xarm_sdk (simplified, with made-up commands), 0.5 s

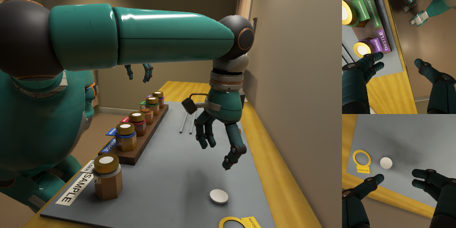R 490 -466 94, -1 2 -100, -19 98 2, 54, tips 0 -39 139, 12 32 131, -12 33 132. L 344 99 152, 0 1 -100, -78 62 0, 65, tips 0 42 145, 12 -40 146, -12 -40 146. Base. Camera 323 -823 330, 17 92 -36, 98 -17 2
right.set_servo_cartesian([489.8, -465.9, 94.0, 178.8, -0.3, -168.9])
right.set_gripper_position(367)
right.move_thumb(0.0, -39.3, 138.9)
right.move_index(11.5, 31.8, 131.4)
right.move_middle(-11.5, 32.9, 132.4)
left.set_servo_cartesian([343.9, 98.5, 152.0, 179.8, 0.6, -128.5])
left.set_gripper_position(435)
left.move_thumb(0.0, 41.6, 145.1)
left.move_index(11.5, -40.3, 146.5)
left.move_middle(-11.5, -40.0, 146.1)
base.move(0.0, 0.0, 0.0)

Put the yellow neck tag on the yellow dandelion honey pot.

right.set_servo_cartesian([520.9, -570.0, 57.2, 179.1, -0.5, -178.8])
right.set_gripper_position(310)
right.move_thumb(0.0, -31.8, 129.9)
right.move_index(11.5, 30.5, 130.2)
right.move_middle(-11.5, 30.8, 130.5)
left.set_servo_cartesian([344.0, 98.5, 152.0, 179.7, 0.6, -128.5])
left.set_gripper_position(439)
left.move_thumb(0.0, 41.8, 145.1)
left.move_middle(-11.5, -40.3, 146.1)
